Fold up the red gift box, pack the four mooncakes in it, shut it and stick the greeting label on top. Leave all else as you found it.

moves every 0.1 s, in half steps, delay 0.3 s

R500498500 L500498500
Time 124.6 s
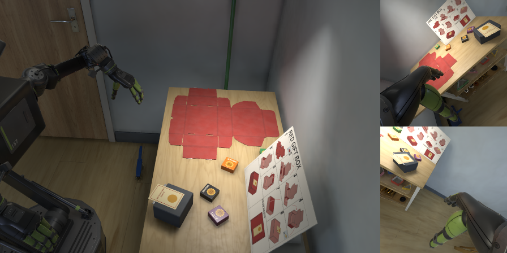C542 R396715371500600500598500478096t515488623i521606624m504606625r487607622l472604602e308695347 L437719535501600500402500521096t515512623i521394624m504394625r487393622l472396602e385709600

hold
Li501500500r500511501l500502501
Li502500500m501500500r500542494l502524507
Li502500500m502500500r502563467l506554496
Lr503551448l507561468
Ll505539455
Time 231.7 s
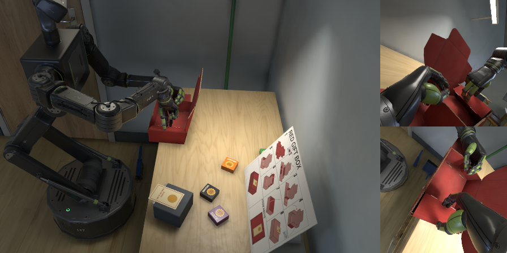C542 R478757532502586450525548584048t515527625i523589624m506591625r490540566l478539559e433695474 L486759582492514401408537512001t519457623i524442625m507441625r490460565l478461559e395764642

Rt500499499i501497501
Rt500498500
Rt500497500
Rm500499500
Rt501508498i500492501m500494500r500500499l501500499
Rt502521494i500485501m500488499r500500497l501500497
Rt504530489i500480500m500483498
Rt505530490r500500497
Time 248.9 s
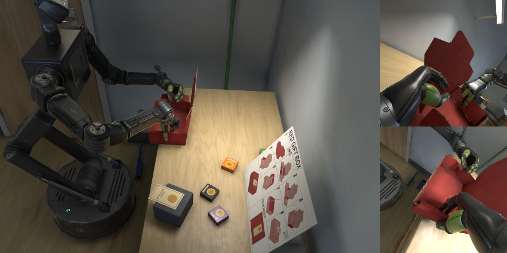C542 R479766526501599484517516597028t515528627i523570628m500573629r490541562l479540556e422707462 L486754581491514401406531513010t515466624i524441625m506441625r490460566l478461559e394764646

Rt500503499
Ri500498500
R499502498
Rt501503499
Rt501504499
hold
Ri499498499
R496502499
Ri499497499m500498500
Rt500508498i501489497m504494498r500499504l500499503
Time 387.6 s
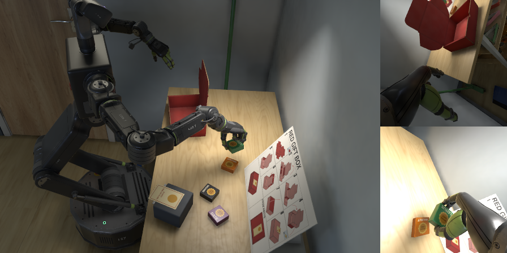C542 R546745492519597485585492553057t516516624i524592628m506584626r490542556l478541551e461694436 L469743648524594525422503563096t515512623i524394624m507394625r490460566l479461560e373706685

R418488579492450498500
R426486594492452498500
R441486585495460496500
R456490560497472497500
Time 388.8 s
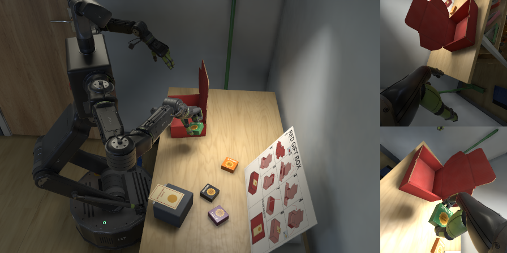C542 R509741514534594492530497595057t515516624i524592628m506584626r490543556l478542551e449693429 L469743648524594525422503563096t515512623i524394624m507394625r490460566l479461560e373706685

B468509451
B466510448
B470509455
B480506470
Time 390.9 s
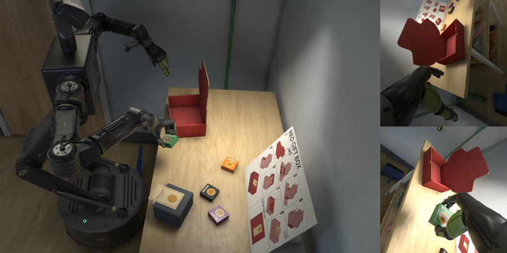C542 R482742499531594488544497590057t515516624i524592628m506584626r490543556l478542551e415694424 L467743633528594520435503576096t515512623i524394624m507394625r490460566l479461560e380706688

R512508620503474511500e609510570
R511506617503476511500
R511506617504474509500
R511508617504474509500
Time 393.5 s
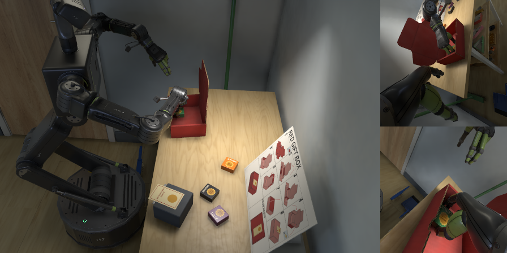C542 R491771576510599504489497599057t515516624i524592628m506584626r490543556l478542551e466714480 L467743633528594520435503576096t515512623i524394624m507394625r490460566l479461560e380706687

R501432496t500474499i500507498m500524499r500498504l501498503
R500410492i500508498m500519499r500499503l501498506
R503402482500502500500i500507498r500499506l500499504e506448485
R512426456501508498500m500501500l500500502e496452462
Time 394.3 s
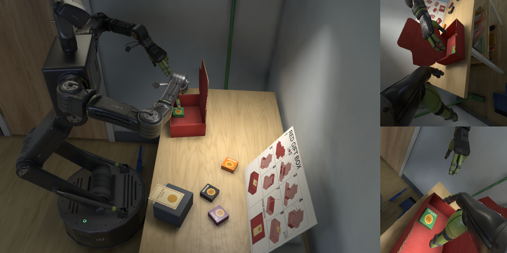C542 R492748571511599504492497600096t515488623i524604625m506608625r490541563l478540556e467702475 L467743633528594520435503576096t515512623i524394624m507394625r490460566l479461560e380706687

R532508380498520493500l501500501
R531506382498520493500r500500501e444494426
R533506381498522493500e444492434
R533506381498520493500l500499501e445492443
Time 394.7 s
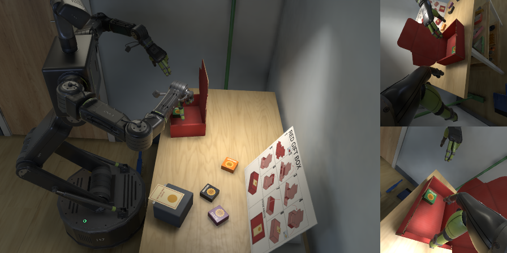C542 R499747547516599501507498600096t515487623i524606624m506607625r490541565l478540558e458701456 L467743633528594520435503576096t515512623i524394624m507394625r490460566l479461560e380706687

R532508380497520495500
R533506381497522495500
R533506381498522493500
R533508383496520493500
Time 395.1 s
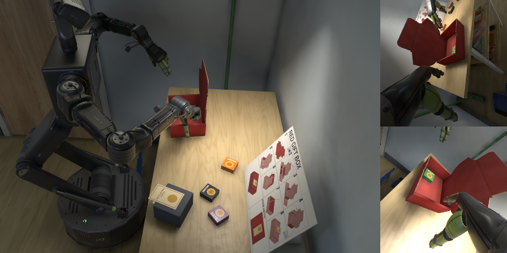C542 R507749518522598497524498597096t515487623i524606624m506607625r490541566l478539559e442700439 L467743633528594520435503576096t515512623i524394624m507394625r490460566l479461560e380706688

R533506383496520493500
R533506383498520493500
R533506383498522493500e471494484
R532506384498522493500e477492487
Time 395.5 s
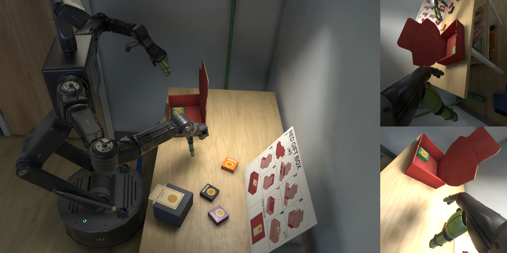C542 R514751494525596492537498593096t515487623i524606624m506607625r490541566l478539560e434700433 L467743633528594520435503576096t515512623i524394624m507394625r490460566l479461560e380706688

R529506390498520493500e484496491
R522504413498514493500
R515502440497510495500
R508502471499506498500
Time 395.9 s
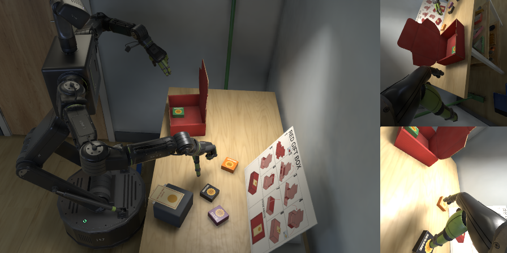C542 R521752468528595486552497586096t515487623i524606624m506607625r490541566l478539560e428699430 L467743633528594520435503576096t515512623i524394624m507394625r490460566l479461560e380705688

R502498492
hold
hold
hold
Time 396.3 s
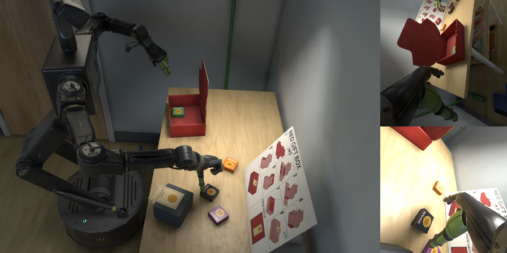C542 R525753454530594483559496581096t515487623i524606624m506607625r490541566l478539560e426699429 L467743633528594520435503576096t515512623i524394624m507394625r490460566l479461560e380705688

hold
R499498502
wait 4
R492518498t500509501i500496501m500495500
R489542495t500510501i500489501m500488500
R487556494t500509501i500494501m500494500
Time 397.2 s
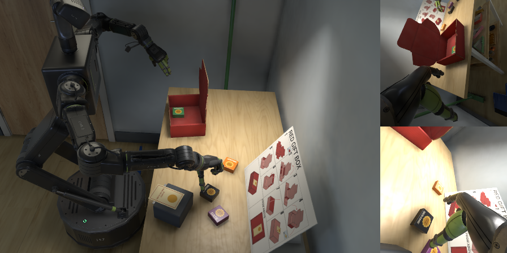C542 R525753454530594483559496581096t515487623i524606624m506607625r490541566l478539560e426699429 L467743633528594520435503576096t515512623i524394624m507394625r490460566l479461560e380705687

R491556495i500496499m500495500
R494550498t500505501i500500499
R496540499t500509501i500497500m500496500r500500498l501501498
R498526501t499500500i500499500m500498500r500499500l501500500
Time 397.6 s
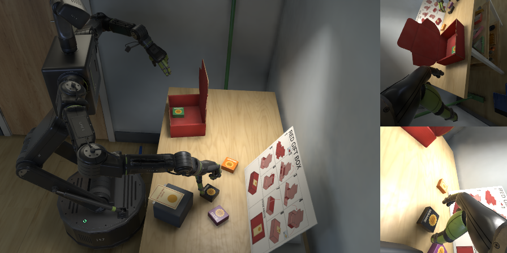C542 R523763453530594483559496581085t515498624i524597626m506598625r490541566l478539560e426702429 L467743633528594520435503576096t515512623i524394624m507394625r490460566l479461560e380705688

R499516502
Rt500495499r500500501l500500501
R498500499
hold
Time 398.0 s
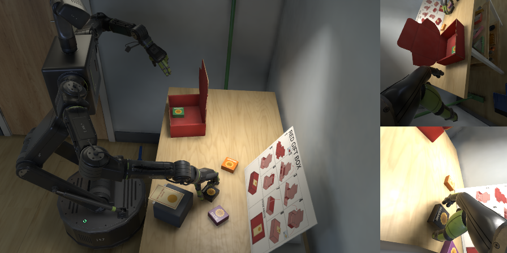C542 R523770453530594483559496581076t515504625i524595625m506595625r490540565l479539559e426704430 L467743633528594520435503576096t515512623i524394624m507394625r490460566l479461560e380705688

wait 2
Rt500507500i500494500m500495500
hold
Rt500506500i500494500m500495500
Rt500506500i500494500m500495500
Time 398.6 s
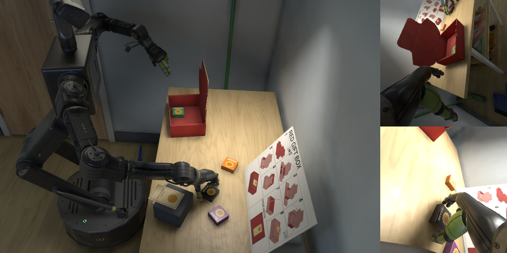C542 R523772453530594483558496581081t515499624i524595625m506595625r490540566l479539560e427705430 L467743633528594520435503576096t515512623i524394624m507394625r490460566l479461560e380705687

Rt500506500i500494500m500495500
Rt500506500i500494500m500495500
Rt500505500i500494500m500495500
Rt500504500i500495500m500495500
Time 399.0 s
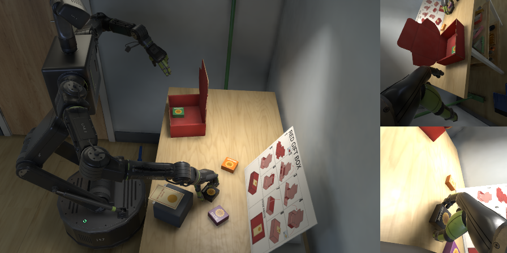C542 R523772453530594483558496581067t515506624i524587625m506589625r490540566l479539560e427705430 L467743633528594520435503576096t515512623i524394624m507394625r490460566l479461560e380705687

Rt500499500i500499500m500495500
Rm500495500
Rt500506500i500497500m500499500
Rt501515499i500494500m500497499r500500497l500500498
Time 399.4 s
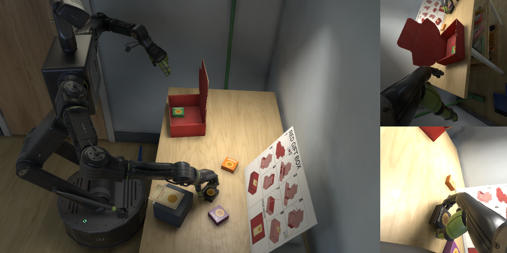C542 R523772453530594483558496581056t515511624i524581625m506582625r490540566l479539560e427705430 L467743633528594520435503576096t515512623i524394624m507394625r490460566l479461560e380705688

Rt501521498i499491500m500494499l501500497
Rt501518498m500493498r500500497
Rt501518498i499489499m500491498r500500497l501501497
Rr500500497
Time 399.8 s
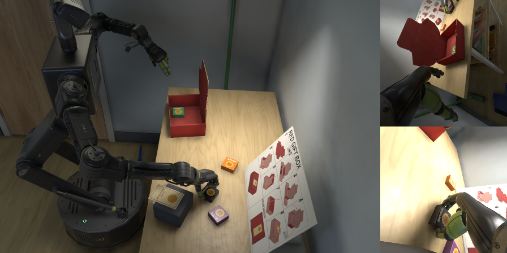C542 R523772453530594483558496581054t515512624i524581625m506581625r490540565l478539558e427705430 L467743633528594520435503576096t515512623i524394624m507394625r490460566l479461560e380705687

Rr500500497l500500498
Ri499490499r500501497l500500498
R499496502
Rr500501497l500501498
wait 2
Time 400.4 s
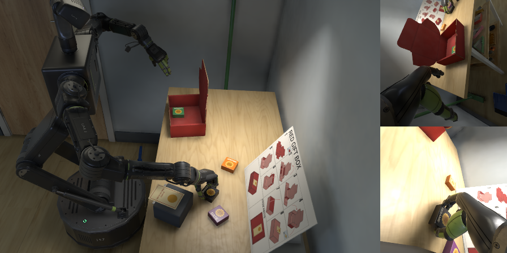C542 R523772453530594483559496581053t515513624i524580626m506581625r490540560l479540554e427705430 L467743633528594520435503576096t515512623i524394624m507394625r490460566l479461560e380705688

R498496499r500501499l500501499
hold
R498492499
R498480499r500501499
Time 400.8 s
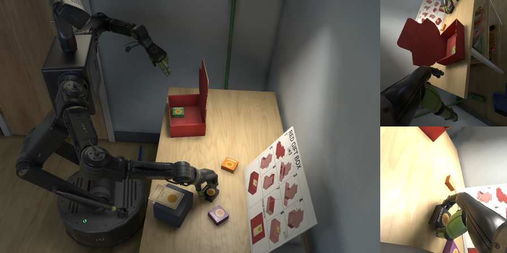C542 R523771453530594483558496581053t515513624i524580626m506581625r490541557l478541552e427705430 L467743633528594520435503576096t515512623i524394624m507394625r490460566l479461560e380705687

R500462500
R499442502
R499424502
R498414499e494468492
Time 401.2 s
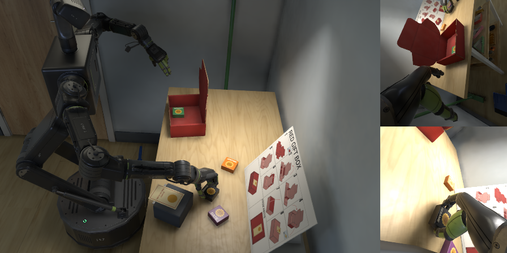C542 R523768453530594483558496581053t515513624i524580626m506581625r490543556l478542551e426704429 L467743633528594520435503576096t515512623i524394624m507394625r490460566l479461560e380705687

R498418499e495472495
R498434499
R498458499
R500480500
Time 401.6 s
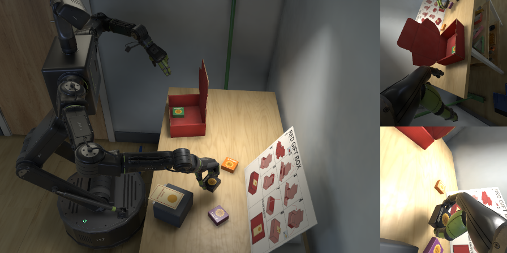C542 R523753453530594483559496581053t515513624i524580626m506581625r490543556l478542551e425699428 L467743633528594520435503576096t515512623i524394624m507394625r490460566l479461560e380706687

hold
R499498502
hold
hold
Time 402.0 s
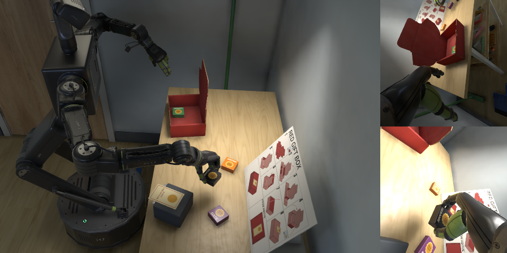C542 R523745452530594483559496581053t515513624i524580626m506581625r490543556l478542551e424697428 L467743633528594520435503576096t515512623i524394624m507394625r490460566l479461560e380706687

hold
R482498534500494500500
R467498572500488500500
R457498596498484499500
R449498606500480500500
R450498613500478500500
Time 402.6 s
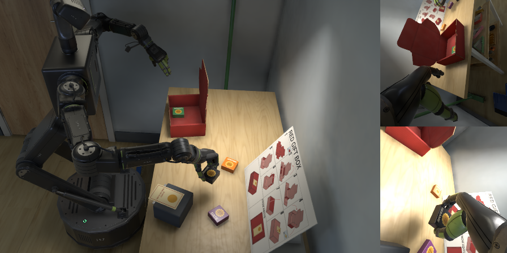C542 R520746460530594484555496584053t515513624i524580626m506581625r490543556l478542551e423697427 L467743633528594520435503576096t515512623i524394624m507394625r490460566l479461560e380706687

R455500616500480500500
R467500619502480501500e535502516
R478500623502478501500
R488500623500478500500
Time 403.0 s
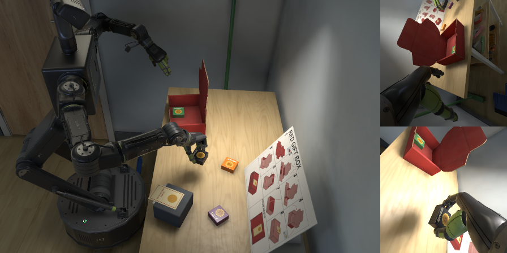C542 R510746485533594488542497591053t515513624i524580626m506581625r490543556l478542551e424698428 L467743633528594520435503576096t515512623i524394624m507394625r490460566l479461560e380706687

R490502624500480500500
R492500624502480501500
R491500622502480501500e571508559
R491500622500480500500e570506567
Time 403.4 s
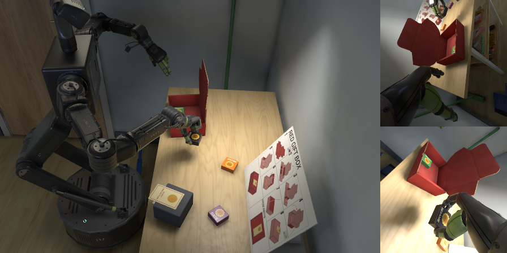C542 R507747509534594493528497596053t515513624i524580626m506581625r490543556l478542551e434699433 L467743633528594520435503576096t515512623i524394624m507394625r490460566l479461560e380706687

R493500623501480498500e570506578
R492502624502480499500
R491500622502480501500
R491498622502478501500
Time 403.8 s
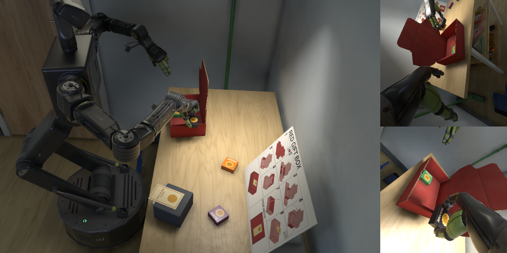C542 R506747536534594498513497599053t515513624i524580626m506581625r490543556l478542551e450701446 L467743633528594520435503576096t515512623i524394624m507394625r490460566l479461560e380706687

R492500618501480498500
R495514600501484498500
R499528577502486499500
R507548541e507526543
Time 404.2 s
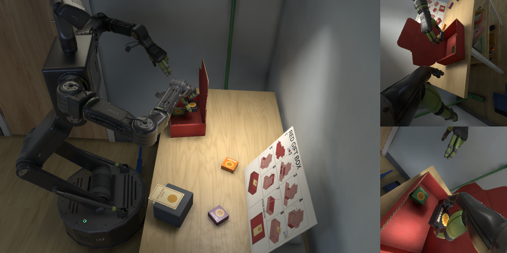C542 R505748564534594504497497600053t515513624i524580626m506581625r490543556l478542551e463704466 L467743633528594520435503576096t515512623i524394624m507394625r490460566l479461560e380706688

R511564513e500526523
R510562501e496530513
R507554498
R502542499
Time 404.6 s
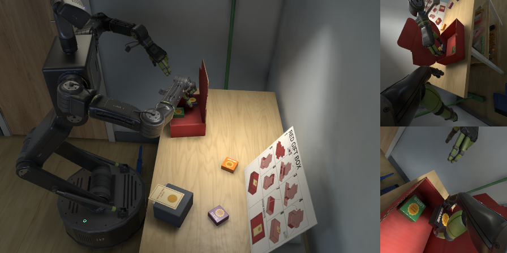C542 R506757579534594507490497599053t515513624i524580626m506581625r490543556l478542551e468708482 L467743633528594520435503576096t515512623i524394624m507394625r490460566l479461560e380706688

R500532500
R498520499
R499512498
R499506498
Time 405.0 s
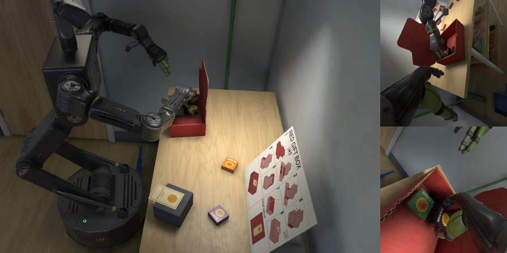C542 R508769579534594507490496599053t515513624i524580626m506581625r490543556l478542551e466715484 L467743633528594520435503576096t515512623i524394624m507394625r490460566l479461560e380706688

R499500498
hold
hold
hold
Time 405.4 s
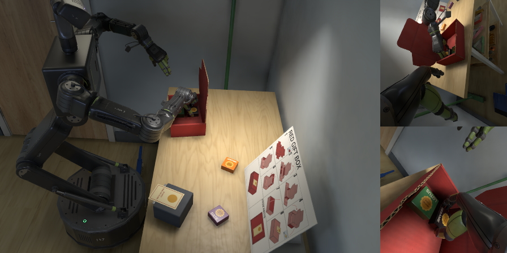C542 R508771579534594507490496599053t515513624i524580626m506581625r490543556l478542551e466716484 L467743633528594520435503576096t515512623i524394624m507394625r490460566l479461560e380706688

hold
R499496496
Rm500492499
hold
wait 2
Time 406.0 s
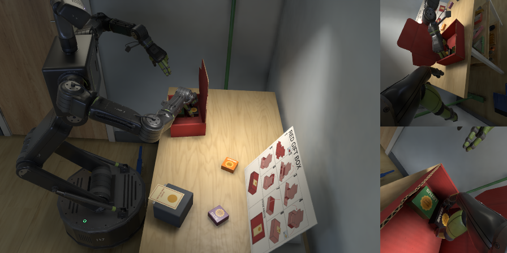C542 R508771578534594507490496599053t515513624i524580626m506581625r490543556l478542551e466716484 L467743633528594520435503576096t515512623i524394624m507394625r490460566l479461560e380706687

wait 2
R499496498t501515498i500492499m500494499
R499494498t500506500i500497500m500498500
R499490498t500499500i500501500m500501500
R499484498t500497500i500503500m500503500
R499460498t500495500i500505500m500505500
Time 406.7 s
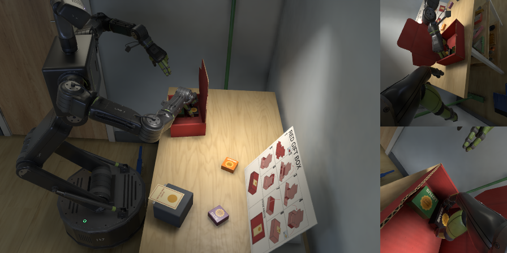C542 R508771578534594507490496599053t515512624i524581626m506581626r490543556l478542551e466716484 L467743633528594520435503576096t515512623i524394624m507394625r490460566l479461560e380706687

R499432498t500486500i500514500m500514500r500498503l500499503
R498408491t500488500i500512500m500511500r500498506
R497402481499502502500t500493500r500498506l501497504e509444484
R493424452500508500500r500500502l501499504
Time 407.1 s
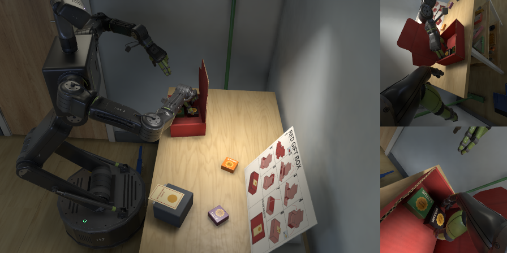C542 R508764578534594507490496599062t515508625i524585626m506585626r490543556l478542551e467714483 L467743633528594520435503576096t515512623i524394624m507394625r490460566l479461560e380706687

R487454421500516500500r500500502l500500503
R484480394500520500500r500500502l500501503
R482494381500522500500r500499503l500500502
R483502377499524502500r500500502
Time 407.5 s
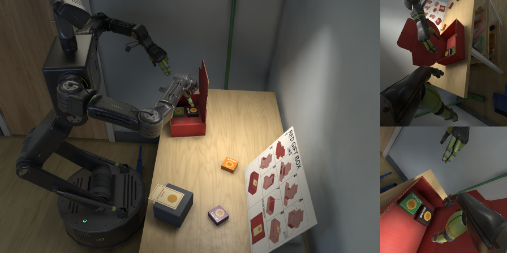C542 R507747571534594505494496600082t515498625i524595626m506595626r490541562l479539556e467704477 L467743633528594520435503576096t515512623i524394624m507394625r490460566l479461560e380706688

R488502378499526502500r500500502e439488408
R503504378498524501500l501499501
R518506378498524499500
R528506379500524500500
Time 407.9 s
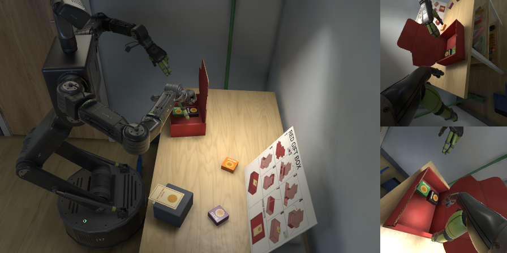C542 R503746545535594500512496599082t515498625i524595626m506595626r490540565l478540559e457702456 L467743633528594520435503576096t515512623i524394624m507394625r490460566l479461560e380706687

R532506380499524502500
R534506379498524499500
R533508381498524499500
R533506381500526500500e456490471
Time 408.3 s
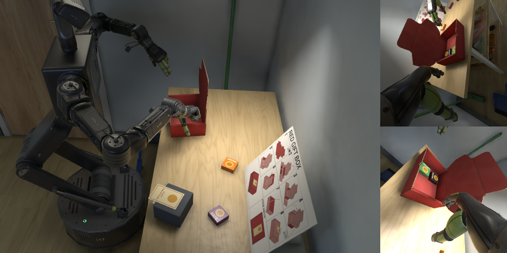C542 R507747519534594493530496595082t515498625i524595626m506595626r490540566l479539560e443701440 L467743633528594520435503576096t515512623i524394624m507394625r490460566l479461560e380706688

R533506381500526500500e463490477
R533506381498524499500e466490480
R533506381498524499500
R533506381500524500500
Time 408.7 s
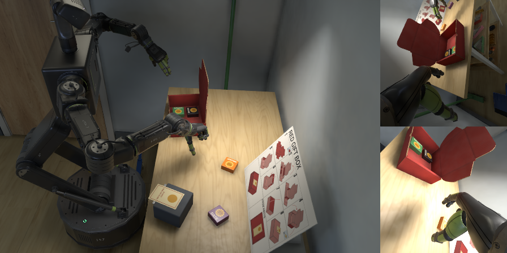C542 R515749492532594487548496588082t515498625i524595626m506595626r490540566l479539560e432699432 L467743633528594520435503576096t515512623i524394624m507394625r490460566l479461560e380706687

R533506381500524500500
R535506383498524499500
R533506383498526499500
R532506384500526500500
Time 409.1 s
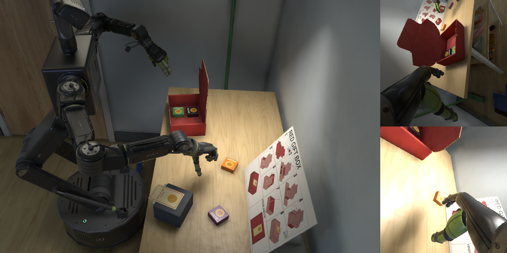C542 R522751465528594482563496578082t515498625i524595626m506595626r490540566l479539560e426698429 L467743633528594520435503576096t515512623i524394624m507394625r490460566l479461560e380706688

R531506390500522500500
R524506413498518499500e522500510
R517502440498514499500
R508496471
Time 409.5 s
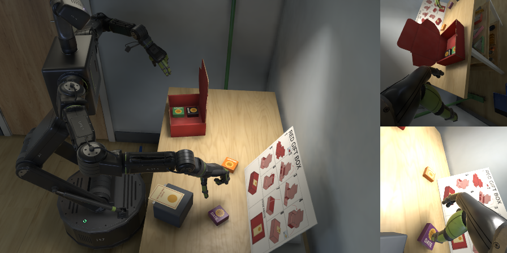C542 R530753436524594476577496563082t515498625i524595626m506595626r490540566l479539560e428700430 L467743633528594520435503576096t515512623i524394624m507394625r490460566l479461560e380706688

hold
hold
hold
hold
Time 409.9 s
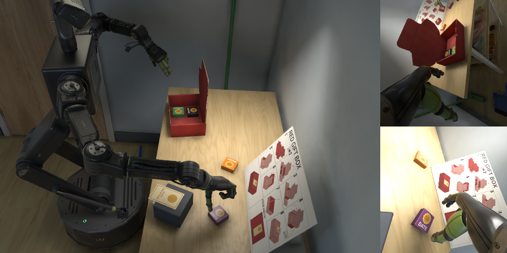C542 R532753428522594475581497558082t515498625i524595626m506595626r490540566l479539560e430700431 L467743633528594520435503576096t515512623i524394624m507394625r490460566l479461560e380706687

hold
R499498502
hold
R499498504
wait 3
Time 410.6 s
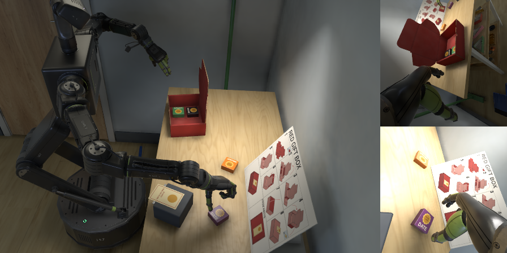C542 R532753428522594474581497558082t515498625i524595626m506595626r490540566l479539560e430700431 L467743633528594520435503576096t515512623i524394624m507394625r490460566l479461560e380706687

hold
R494520498500502500500
R488542497500504500500
R488554499500506500500
R490554499
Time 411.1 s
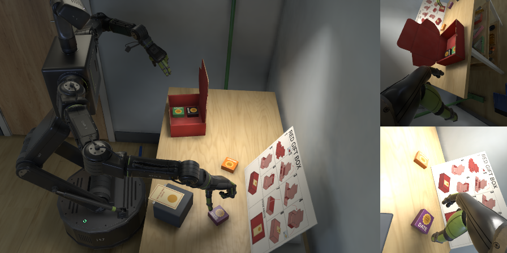C542 R532755428522594474582497558082t515498625i524595626m506595626r490540566l479539560e430700431 L467743633528594520435503576096t515512623i524394624m507394625r490460566l479461560e380706687

R494550500
R498540499
R498526501
R498516501
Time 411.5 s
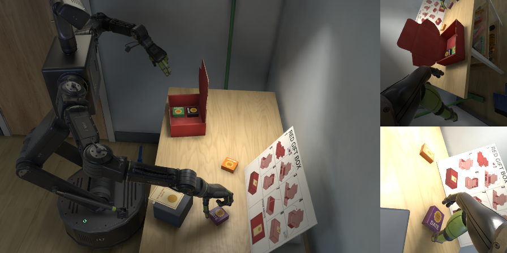C542 R530766427521594474583497556082t515498625i524595626m506595626r490540566l479539560e429703431 L467743633528594520435503576096t515512623i524394624m507394625r490460566l479461560e380706687

hold
hold
hold
Rt500503500i500496500m500495500
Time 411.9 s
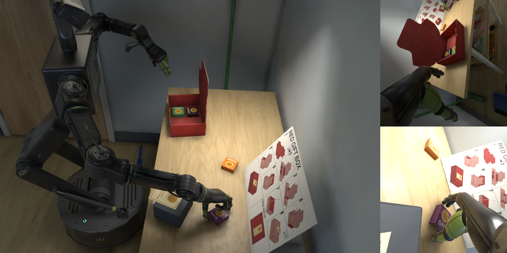C542 R530772427521594474583497556082t515498625i524595626m506595626r490540566l479539560e430706432 L467743633528594520435503576096t515512623i524394624m507394625r490460566l479461560e380706687

hold
Rt500503500i500496500
Rt500503500i500496500m500495500
Ri500496500m500495500
Rt500503500i500496500m500495500
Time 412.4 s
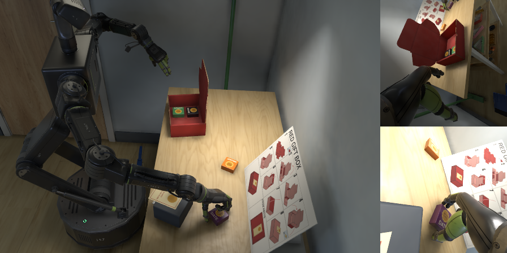C542 R530772427521594474583497556074t515502625i524591626m506590626r490540566l479539560e430706432 L467743633528594520435503576096t515512623i524394624m507394625r490460566l479461560e380706687

Ri500496500m500495500
Rt500503500i500496500m500495500
Ri500496500m500495500
Rt500503500i500496500m500495500
Rt500503500i500496500m500494500
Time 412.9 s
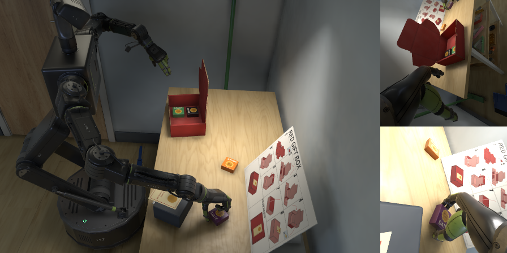C542 R530772427521594474583497556065t515505625i524586626m506584626r490540566l479539560e430706432 L467743633528594520435503576096t515512623i524394624m507394625r490460566l479461560e380706687

Ri500495500m500494500
Rt500499500i500495500m500500499
Ri500495500
Ri500494500
